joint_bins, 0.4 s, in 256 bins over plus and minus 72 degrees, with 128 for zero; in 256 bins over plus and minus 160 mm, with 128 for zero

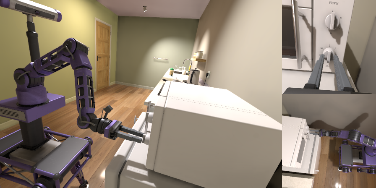R joints -2 55 -24 103 -10 -66 -156, 729 -154 46, 100 -6 -5, -6 -100 0, 26. Torso joints 88. Camera 790 -575 363, -17 94 -30, 97 21 10

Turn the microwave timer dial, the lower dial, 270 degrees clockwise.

128 129 128 126 128 129 128 83 128
